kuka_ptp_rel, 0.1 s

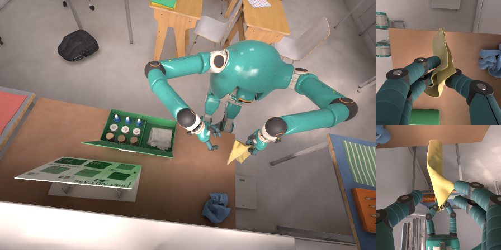R joints 80 85 -39 105 131 -70 -142, 484 -179 303, 0 74 -68, -100 0 0, 42, tips 0 -30 145, 12 29 147, -12 29 147. L joints 142 39 -97 87 -61 86 73, 483 -3 288, 0 10 -99, 100 0 0, 0, tips 0 8 147, 12 -5 148, -12 -5 149. Torso joints 393. Base. Camera 799 -416 1028, -45 11 -89, -12 98 18

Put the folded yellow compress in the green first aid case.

R: PTP_REL {A1 -0.20, A2 -0.04, A3 -0.02, A4 0.40, A5 -0.22, A6 0.82, A7 0.53}
R: GRIP(42.0)
L: PTP_REL {A1 0.04, A2 -0.08, A3 -0.15, A4 -0.24, A5 0.20, A6 0.01, A7 1.10}
